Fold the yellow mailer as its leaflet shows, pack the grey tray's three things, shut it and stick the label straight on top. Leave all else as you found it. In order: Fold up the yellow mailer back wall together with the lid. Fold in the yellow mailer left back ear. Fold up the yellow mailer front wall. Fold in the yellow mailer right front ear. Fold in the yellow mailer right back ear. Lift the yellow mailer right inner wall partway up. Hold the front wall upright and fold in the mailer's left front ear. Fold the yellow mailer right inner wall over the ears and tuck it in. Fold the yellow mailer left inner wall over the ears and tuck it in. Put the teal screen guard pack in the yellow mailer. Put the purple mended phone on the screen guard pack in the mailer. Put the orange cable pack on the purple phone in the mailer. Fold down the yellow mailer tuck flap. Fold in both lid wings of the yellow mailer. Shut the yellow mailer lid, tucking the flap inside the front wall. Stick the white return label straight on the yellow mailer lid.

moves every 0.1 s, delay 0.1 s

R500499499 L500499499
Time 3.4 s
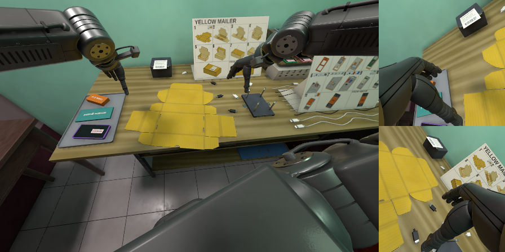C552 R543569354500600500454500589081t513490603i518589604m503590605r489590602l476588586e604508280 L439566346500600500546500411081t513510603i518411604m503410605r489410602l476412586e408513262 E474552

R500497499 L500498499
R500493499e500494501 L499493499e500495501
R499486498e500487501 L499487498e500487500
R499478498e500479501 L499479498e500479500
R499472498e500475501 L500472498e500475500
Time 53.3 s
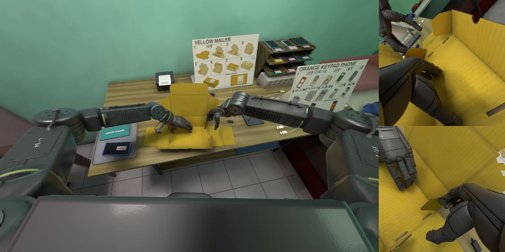C557 R525633339491597476461518590054t512506605i517572605m503573605r490573602l477575591e601570291 L487648335503600501400503492081t512511602i518411604m503410605r490410602l477413586e407576295 E501557

R476524509519501492500
R484518507513501495500e482516506 Lt502495501
R492509503
R498493496
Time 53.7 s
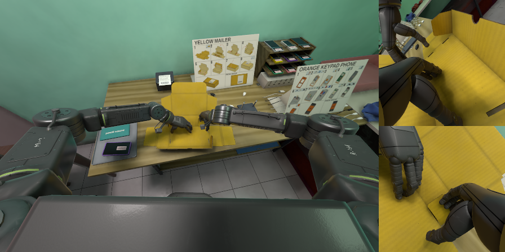C557 R517641342499600498463502593054t512506605i518573605m503572605r490573602l477575591e594577294 L487648335503600501400503492081t513511602i518411604m503410605r490410602l477413586e407576295 E501557

R500479491
R499466494 Lm500506501
R497459500
R494456510e498477511
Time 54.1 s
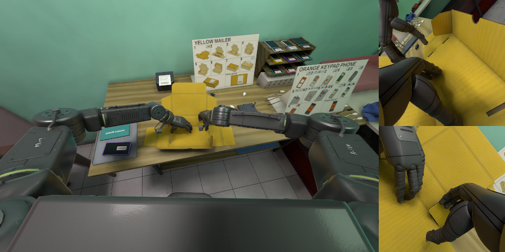C557 R516634341500600500463500593055t512506605i518573605m503573605r490573602l477575591e595574295 L487648335503600501400503492081t513511602i518411604m503410605r490410602l477413586e407576296 E501557

R492457515 Lm500506502
R494468514 Lt502495501
hold
hold
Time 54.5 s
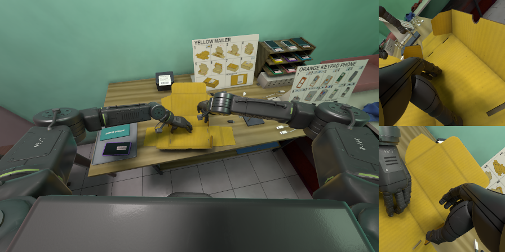C557 R514622344500600500463500593055t512506605i518573605m503573605r490573602l477575591e594568298 L487648335503600501400503492081t513511602i518411604m503410605r490410602l477413586e407576295 E501557

R500499500
hold
hold
hold
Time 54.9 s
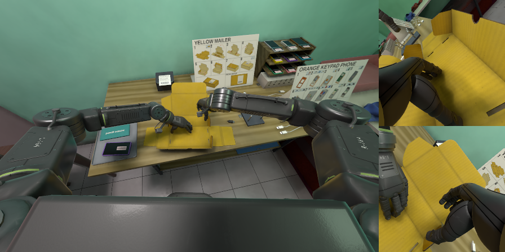C557 R513620345500600500463500593055t512506605i518573605m503573605r490573602l477575591e593568298 L487648335503600501400503492081t513511602i518411604m503410605r490410602l477413586e407576295 E501557

Rt500504500i500495500m500495500r500496500l500495500 L500482495m500507503
R505500498502500500500i500494500r500495500l500494500 L500457494
R527499486510501503500t500504500m500495500r500495500 L500437502500495501500t501498501m500505502
R553498470519502507500t500504500i500496500m500496500r500496500l500497500 L499434512500489501500t499502501m500497499
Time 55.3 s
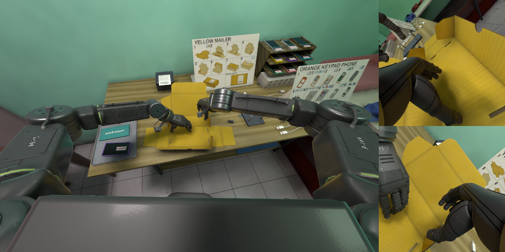C557 R515620344499600503463497593047t512509605i518568605m503569605r490569602l477569592e596568295 L487638333502600500400502491080t514507603i518411604m503416608r490410602l477413586e404570294 E501557

R572499457527503510500t501500500i500499500m500499500r500497500 L499448529500480501500m500494498
R577502452531504511500t501508499i500495500m500498499 L499465544500474500500t499503500e507480510
R566512451533505510500t500501500i500499500m500499500 L498478553500471500500e514485513
R551522452534506509500t500507500i500496500m500497500 L497485555500471500500e518489514
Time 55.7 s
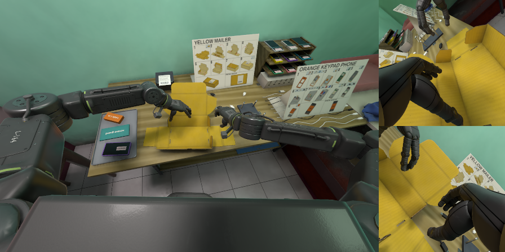C557 R538621332488593535470463588039t513514604i518564605m503566605r490566602l477568592e618570268 L486624346502600500406502466081t513510603i518411604m503411606r490410602l477413586e404563298 E501557

R537533452535506509500t499499500i500501500m500499500 L496494547500477500500e518495512
R529541451537506510500 L497506536
R520546459532504509500t500498500m500501500 L498516526
R510548473523502507500e485538495 L499522521
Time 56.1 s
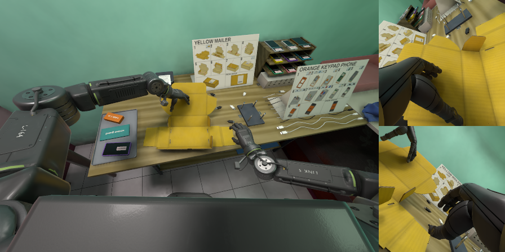C557 R550631320484574566481433571039t512514604i518565605m503565605r490566602l477568592e622574253 L485623359501600500415501448081t513510603i518411604m503410606r490410602l477413586e408562300 E501557

R503538488513500504500 L500521517
L499519512
R500509499 L499512507
hold
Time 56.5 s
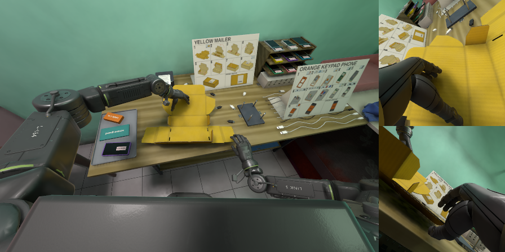C557 R551641316481562576485421560040t513513604i518565605m503566605r490566602l477568592e618584252 L485630364501600500415501448081t513510603i518411604m503410606r490410602l477413586e413566302 E501557

hold
hold
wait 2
R499499499
L499499499
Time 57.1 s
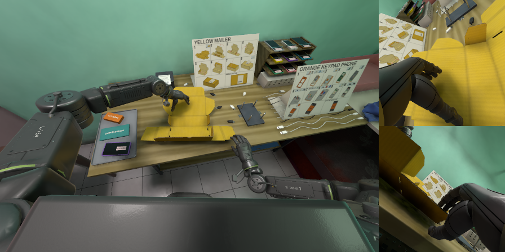C557 R551641316481562576485421560040t513513604i518565605m503566605r490566602l477568592e618584252 L485631365501600501415501448081t513510603i518411604m503410606r490410602l477413586e414567302 E501557

L498499499
hold
hold
L499499498
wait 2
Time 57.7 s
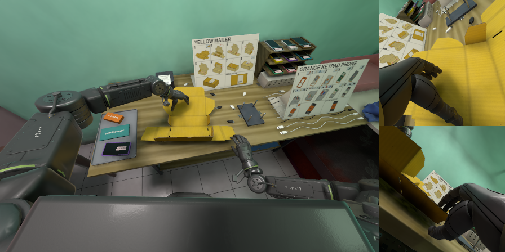C557 R551641316481562576485421560040t513513604i518565605m503566605r490566602l477568592e618584252 L484630365501600501415501448081t513510603i518411604m503410606r490410602l477413586e414567302 E501557

R499500509501500500500 Lt499499500i500501500m500501499r500501500l500501501
R498501519502500501500 Lt499493501i500506501m500507500r500507500l500505503
R497501528503500501500 Lt500488501i500512501m500512500r500512500l500509505
R497501528503501501500 L499499498502500500500t500488501i500514500m500512500r500511500l500509504
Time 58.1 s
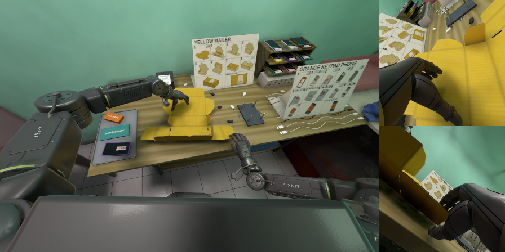C557 R551642320481561577486421559040t513513604i518565605m503566605r490566602l477568592e617585253 L484630365501600501415501448081t512508604i518415605m503414605r490414602l476416588e414567302 E501557

R497500520 L499493489513500501500i500506500m500510500r500510500l500503501
L499487475522501501500i500504500m500505500r500504500l500503501
L499488458519509500500t500495499m501500500r500504500l500503501e467487484
R499499499 L498494446507518500500t500488498i500506500m500501500
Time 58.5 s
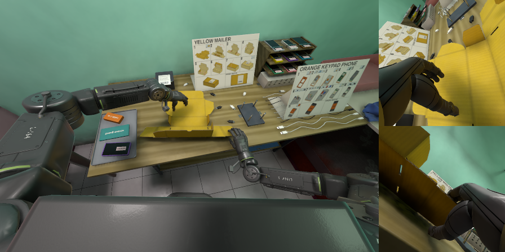C557 R550642326481559578487419558040t513513604i518565605m503566605r490566602l477568592e615587255 L484628361500599515415508449058t513496606i518425605m503426605r490425602l476422591e409565300 E501557

L496504441494526502500t500504499i500501500
L495512441485529504500t500501500
L496523449484526504500m500501500
L497533459485521503500
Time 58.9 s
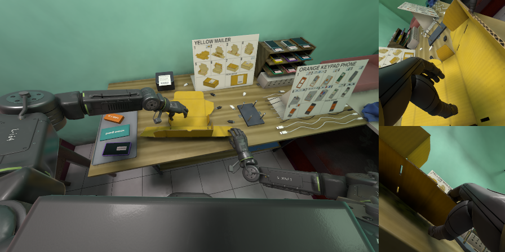C557 R550643327481559578487419558040t513513604i518565605m503566605r490566602l477568592e615588256 L483631341501600509403503477055t512495605i518427605m503426605r490426602l476425592e401561296 E501557

L499543474490514502500
L499546486
L500539495
L500528498
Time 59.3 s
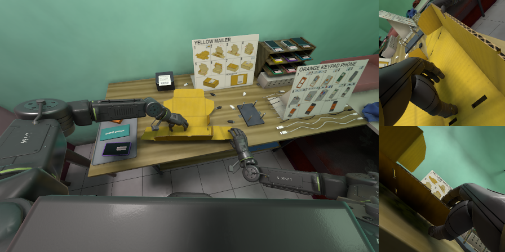C557 R550642327481559578487419558040t513513605i518565605m503566605r490566602l477568592e615588256 L483645334500600500401500489055t512494605i518427605m503426605r490426602l476425592e404570296 E501557

L500514499
hold
hold
L498506499
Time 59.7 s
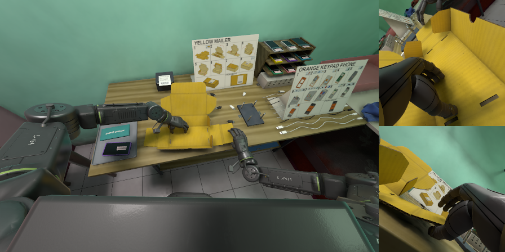C557 R550643327481559579487419557040t513513605i518565605m503566605r490566602l477568592e615588257 L483648335500600500401500488055t512495605i518427605m503427605r490426602l477425592e405572296 E501557

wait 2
Lt501499500
hold
R499499500
Lm499500501
Li499500500
Lt501499500
hold
Rt499500500
hold
R499492501499498499500t500494500i500506500m500506500r500506500l500506500
R498478504498496499500t500487499i500511500m500511500r500511500l500509500 Lm500499502
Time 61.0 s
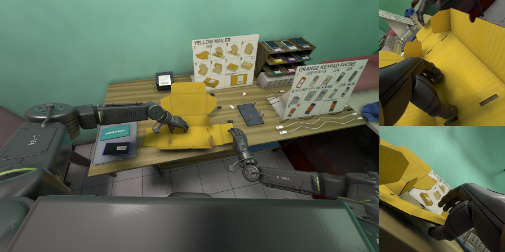C557 R550642327481559579487419557040t512513605i518565605m503566605r490566602l477568592e615588257 L483647335501600500401501489055t512495604i517427605m503427605r490426602l477425592e405572296 E501557

R493464506496494498500t500480499i500516500m500516500r500515500l500512498
R483454506494493498500t500479497i500517499m500518500r500515500l500512496
R472451505492492498500t500480495i500513499m500514500r500514500l500510495
R462453504491492498500t500486495 Lt501498500i501500500
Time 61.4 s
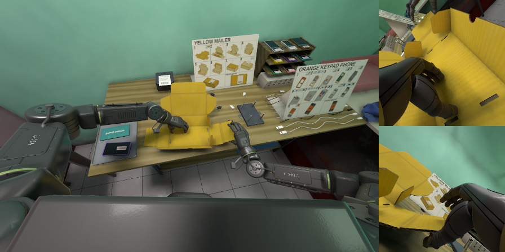C557 R547631329478563574481423560081t513490603i518584605m503584606r490583603l477582589e619580257 L483647335501600500401501489055t512495604i517427605m503427605r490426602l476425592e405572296 E501557

R455459504492492498500t500493496i500503499l500505497e498492519
R451468503493492497500t500499499
R450476504493493497500t501503501
R451484504494494497500t498508503
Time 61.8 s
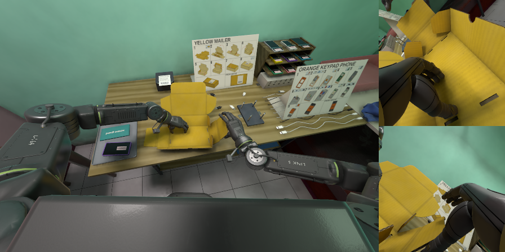C557 R535620330474570567475428565081t513478598i518589604m503589605r490590603l477585588e618579261 L483647335501600500401501489055t513495604i518427605m503427605r490426602l477425592e405572296 E501557

R460489504495496498500t498510504 L499506498t501498501
R474494503t501510504
R497498503498499499500t504509504
R521503504496499499500t504508503
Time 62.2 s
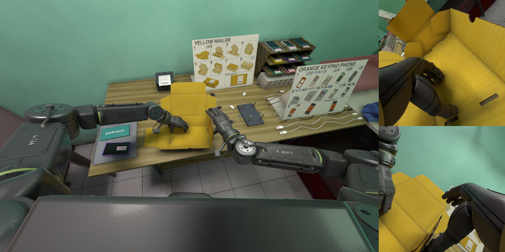C557 R521616330473574561469433568081t510485601i518589604m503589605r490590603l477585587e612582270 L483647335501600500401501488055t513495605i518427605m503427605r490426602l477425592e405572296 E501557

R538510505495498498500t504507503e521475482
R545516505494498498500t501506502
R545522504494498498500t502504501
R542527503495498498500t503502500
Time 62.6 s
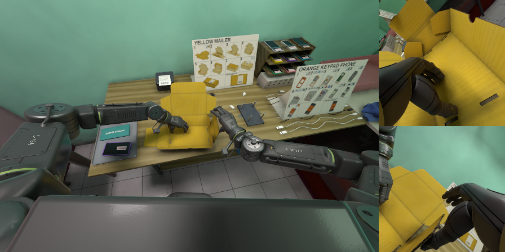C557 R530618332473578557467437570081t515493604i518589604m503589605r490590603l477585587e617576266 L483647335501600500401501489055t512495605i518427605m503427605r490426602l477425592e405572296 E501557

R534525492494498497500t499497500
R522515473492497496500t497495499 Lt502498500
R504502462486495492500t497495499 Lm500498501
R487492464478493487500
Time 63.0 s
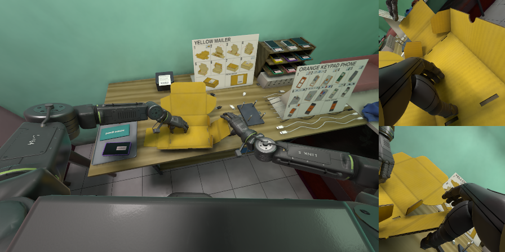C557 R542626330474582551463443573081t514492604i518589604m503589605r490590603l477586587e622571258 L483647335501600500401501489055t513495605i518427605m503427605r490426602l476425592e405572296 E501557

R473486475472490483500
R464485483467488480500e485480553 Lt502498500
R457488485467486479500 Lt502498499
R451496485468486479500
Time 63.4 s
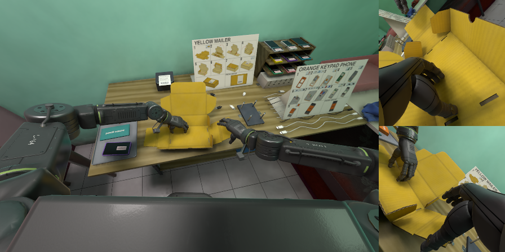C557 R535623319488597520447477582081t513490603i518589604m503589605r490590603l477586587e619564270 L483647335501600500401501489055t513495605i518427605m503427605r490426602l477425592e405572296 E501557

R447508484474486482500
R445520485481488486500 Lt501498500
R451530487488490491500
R462537490493493494500
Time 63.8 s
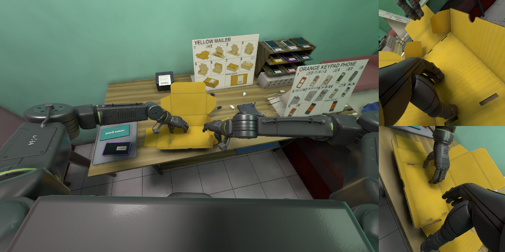C557 R521625314506600494435509576081t513489603i518589604m503589605r490590603l477586587e607564287 L483647335501600500401501489055t513494604i518427605m503427605r490426602l477425592e405572296 E501557

R475541493496496497500e470523517 Li499500500
R487543496e481522507 Lt500499501i499501500
R495536501498497499500
R500521507497494497500
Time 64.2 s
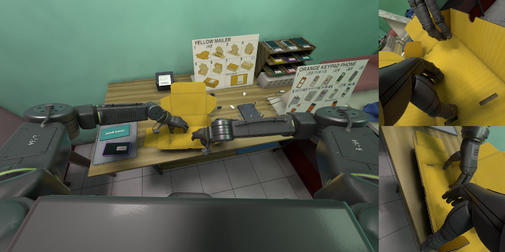C557 R511639311512598487431518570081t513489603i518589604m503589605r490590603l477587586e594573295 L483647334501600500401501488055t513494604i517427605m503427605r490426602l477425592e405572296 E501557

R502507512496490495500
R502499514495488494500 Li501500500
R502497515495487493500
R502496516494487493500
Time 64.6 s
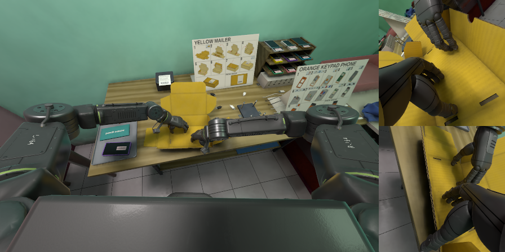C557 R511643314518597485426524563081t514489603i518589604m503589605r490590603l477587586e592570298 L483647335501600500401501488054t513494604i517427605m503427605r490426602l477425592e405571296 E501557

R501499514493489491500t497501500 Lt500500501
R499503510491493488500
R498505506492497488500
R498504503t496500500 Lt500501500m500499501
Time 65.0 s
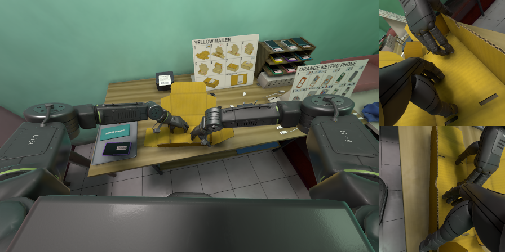C557 R512642318530593480422536551081t515490603i518589604m503589605r490590603l477587586e586566303 L483647335500600500401500488054t513493605i518427605m503427605r490426602l477425592e405571296 E501557

R500504500497500496500 Lt500502500i500501500m500500501
R501504499t497501500m499503500 Lt500495500i500504500m500502500
Lt500488499i499507500m500505500
Rt499503501m499504501 Lt501486499i499507500
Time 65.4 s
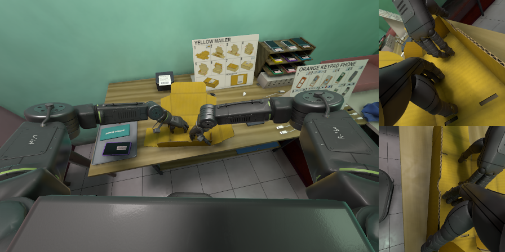C557 R511642319536590477424543549081t511488603i518589604m504587605r490590603l477587586e582566305 L483647335500600500401500488053t513493605i518429605m503427605r490426602l477425592e405571296 E501557

Lt501488499i500504500m500504500
Rm499505501 L499506499i500502500
Rt500503500 L500487499t500495500i500499500m501502500e497489502
Rm499506500 L500461500500499500500t500499500i500498500e491475502
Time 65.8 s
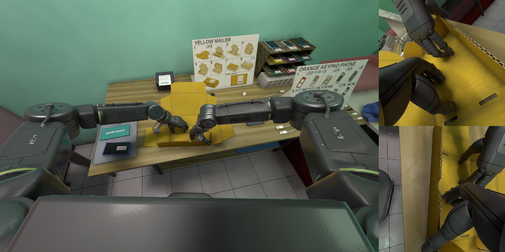C557 R511642319536591477424542549081t511488603i518589604m504587605r490590603l477587586e582566305 L483647335500600500401500489045t513487605i517432605m503428605r490426602l477425592e405571296 E501557

L498437499501495499500t500505500i500499500m500501500r500504500e482464498
Rm498508499 L493428494502491497500t500510500i500495500m500498500r499500500e473459490
Rt499501500m498509499 L486444487503485494500r500499500e467469480
Rt500501500m498509499 L487467488503487495500
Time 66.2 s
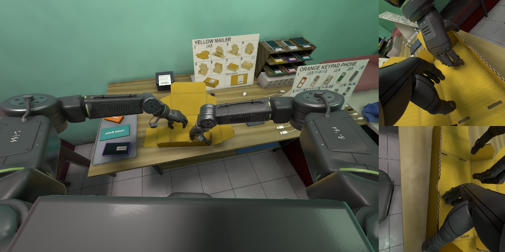C557 R511642319536591477424542549081t512491603i518589604m504586606r490590603l477587586e582565304 L482631334501600501401501484047t513489605i517431605m503429605r490429602l476425592e400562295 E501557

Rt500502500m498510499
Rt500502501
Rt500503501m498510499
Rm498511499
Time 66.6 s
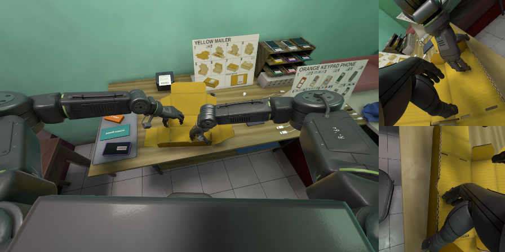C557 R511642319536590477424543549081t513492603i518589604m503587605r490590603l477587586e582566305 L479623331505600504404506473055t513495605i517427605m504427605r490426602l476425592e394557290 E501557

R501500500500500500500t500502500
Rm498512499
Rm498512498
Rt499500500
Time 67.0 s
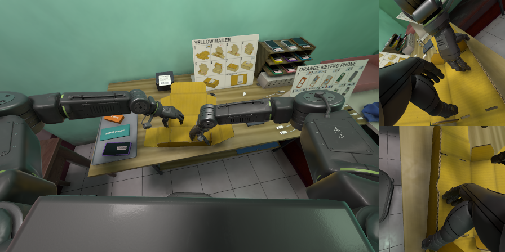C557 R511642319536591478423542549081t514494603i518589604m503590606r490590603l477587586e582565304 L479623331505600504404506473055t513495605i517427605m504427605r490426602l476425592e394557290 E501557

R500502498
Rm500506498
R501503498 L496499496501496498500
R502505498499500498500m501504499 L487499489503489495500
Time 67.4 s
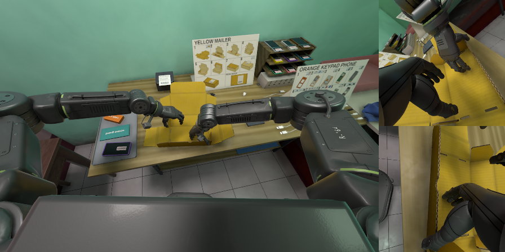C557 R511642319535591478423542549081t514494603i518589604m502594605r490590603l477587586e582565304 L479623331505600504404506473055t513495605i517427605m504427605r490426602l476425592e394557290 E501557

R503506497m501502500 L477500479506480490500
R502506497498500498500m501501500 L469500471508472487500
Rt498500500m501500501 L465501466509467484500
Rm502499501 L462500465510464484500
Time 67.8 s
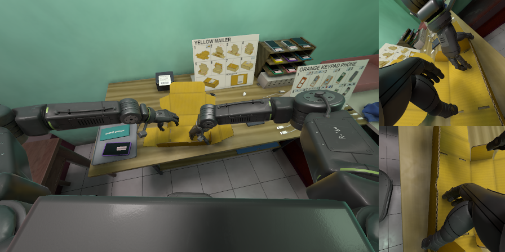C557 R511642319536591478424542549081t514494603i518589604m502595604r490590603l477587586e582565304 L473624326512599511411516456055t513495605i517427605m504427605r490426602l476425592e385560279 E501557

Rm502498502 L462503464511464484500
Rm502498502 L465507462512466484500
Rm503497502 L471513459514468485500
Rt498501500m503496502 L479522453516471487500
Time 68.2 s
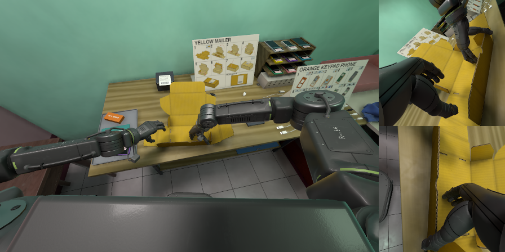C557 R511642319536591478424542549081t513493603i518589604m502594604r490590603l477587586e583566304 L462625315521593530440536429055t513495605i517427605m504427605r490426602l476425592e375568254 E501557

Rm503495502 L488528453514474491500
Rm503494502 L498535464501481498500
R503505496498500498500 L504537482488488504500
Rm503493503 L505530507482495507500
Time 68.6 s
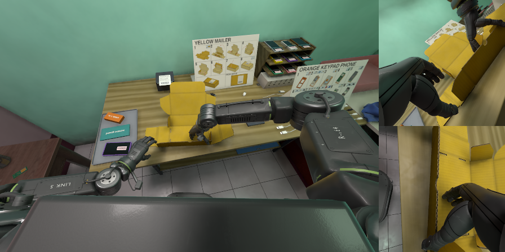C557 R511642319536591478424542549081t513493603i518589604m502594604r490590603l477587586e583566305 L456633301519585548468552421055t513495605i517427605m504427605r490426602l476425592e375574242 E501557

R503505497m503494502 L504519525483498507500
Rm502494502 L506509537487500505500e510509529
Rm502494502 L512505539490500504500
Rm501494502 L520505536491500504500m500499500
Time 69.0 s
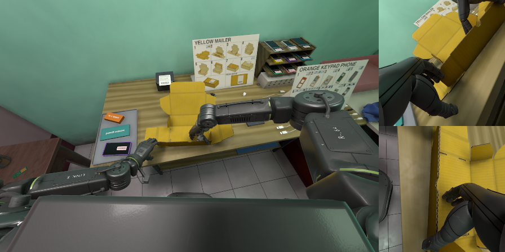C557 R511642319536591478424542549081t512493603i518589604m504591605r490590603l477587586e583566304 L457641306511594532469534411055t513495605i517427605m504428605r490426602l476425592e378580248 E501557

L529505529491500504500
L536505519492500503500
Rt501500500m501497502 L540504508493500502500i501499500
Rm500497502 L539503496495500502500
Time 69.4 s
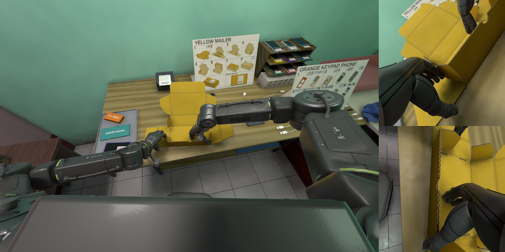C557 R511642319536591478424542549081t512493603i518589604m505589605r490590603l477587586e583566304 L466643317507597521468522408055t513495605i517428605m503427605r490426602l476425592e388589261 E501557

L535501488i501499500e524521516
Rt501498500m500497501 L530500481498500501500
Rt500497500 L523500480
L515500484
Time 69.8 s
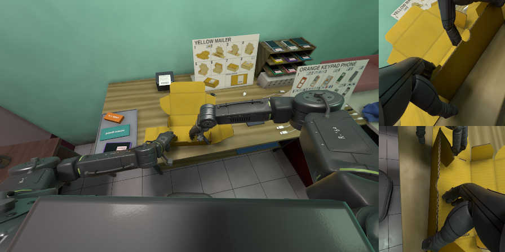C557 R511642319536591478424542549081t513492603i518589604m504589606r490590603l477587586e582566304 L477644313506598517468518407055t513495605i518427605m503427605r490426602l476425592e394596265 E501557

Rm500498501 L506497494
L496491507502501500500i500499500
Rt499502500m499498501 L490480516505501499500
L489464515508500497500
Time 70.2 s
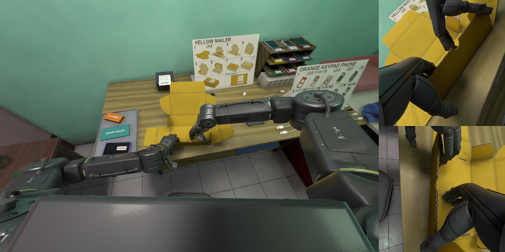C557 R511642319536591478424542549081t514489603i518589604m504589605r490590603l477587586e582566304 L479643311506598517468518407056t513495605i518426605m503427605r490426602l476425592e395597265 E501557

Rt499503500 L491453511508503497500i500501500
L493451509503513499500
Rt499503501 L494458510498523503500
Rt499503501 L495470517494532506500e481450518
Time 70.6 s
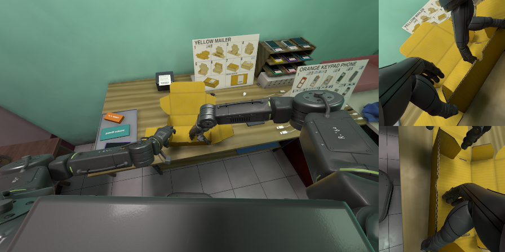C557 R511642319536591478424542549081t514492603i518589604m503589605r490590603l477587586e582566304 L475628317510597523461525411056t513495605i518426605m503427605r490426602l476425592e388586267 E501557

L496481523494536508500e487451522
L496489529495538509500
Rt498502500 L496493532496539509500
L496495535497539508500
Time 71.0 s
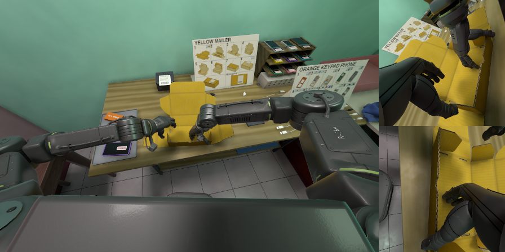C557 R511642319536591478424542549081t514492603i518589604m504589605r490590603l477587586e582566304 L473623323507599513427514433056t513495605i518427605m503427605r490426602l477425592e385571274 E501557

L496495536497539508500
Rm499499501 L497495536497539508500
Rm499499502 L499498532498537508500
L500509524498529506500
